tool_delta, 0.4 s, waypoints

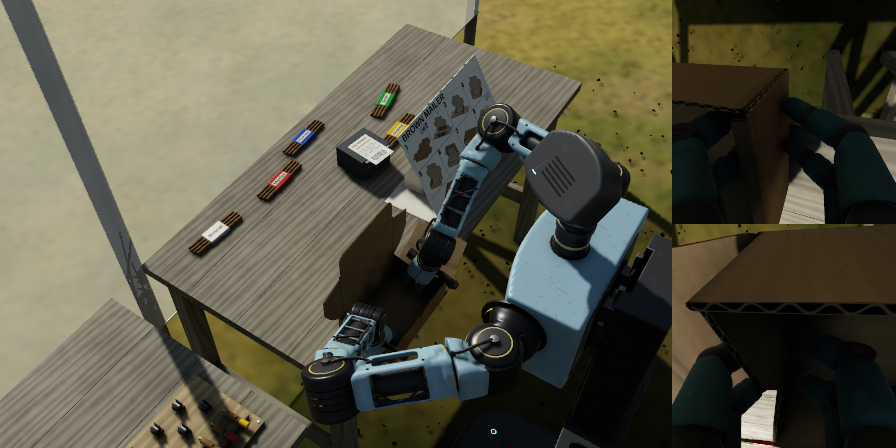R 124 1470 1110, -17 94 29, -62 12 -77, 0, tips 18 -7 131, 19 8 130, -19 6 131, -19 -8 130. L 18 1465 899, 10 96 25, -58 26 -77, 22, tips 19 6 131, 19 -32 131, -19 -31 131, -19 7 131. Base. Camera 1495, -4 75 67, 100 6 0

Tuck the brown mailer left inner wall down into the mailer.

R502501504500501500500t500505498i499494498m499494498r499508497 L500500500500500500478t500480488i500531490m500532490r500473482 B500500500
